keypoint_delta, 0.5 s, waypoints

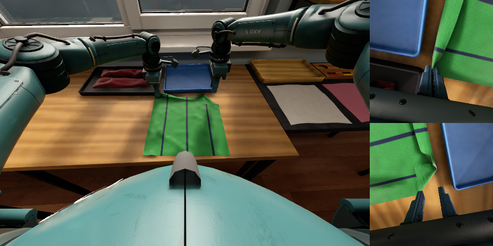R 122 363 481, 1 100 0, 0 0 100, 28. L -122 405 494, 0 100 -1, 1 -1 -100, 2. Base. Head 0 52. Camera 434, 0 78 62, 100 0 0

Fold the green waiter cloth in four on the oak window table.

R496500499495500500507500500 L500500500500500504500500495
